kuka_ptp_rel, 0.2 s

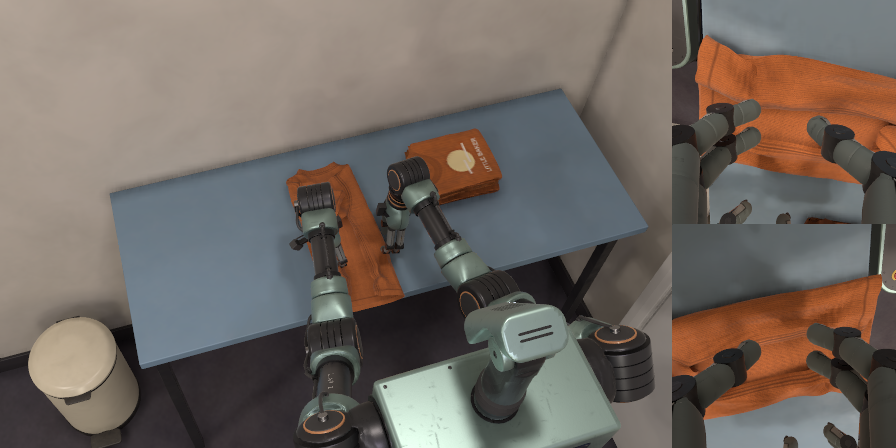R joints 47 -14 52 -2 -99 -161, 630 -73 97, 0 14 -99, -99 16 2, 34, tips 0 -26 146, 12 25 147, -12 25 147. L joints 46 -15 54 -3 -99 -160, 626 67 97, 0 -14 -99, 99 16 -2, 34, tips 0 26 146, 12 -25 147, -12 -25 147. Torso joints 746. Base. Camera -247 339 1616, 52 -17 -84, -30 -95 1

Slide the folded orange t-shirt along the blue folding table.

R: PTP_REL {A1 -0.35, A2 -0.12, A3 0.77, A4 -0.18, A5 -0.35, A6 -0.03}
R: GRIP(33.5)
L: PTP_REL {A1 -0.37, A2 -0.07, A3 0.80, A4 -0.12, A5 -0.35, A6 -0.07}
L: GRIP(33.8)
SET_base({forward 41.5, left 1.1, turn_left 0.07})
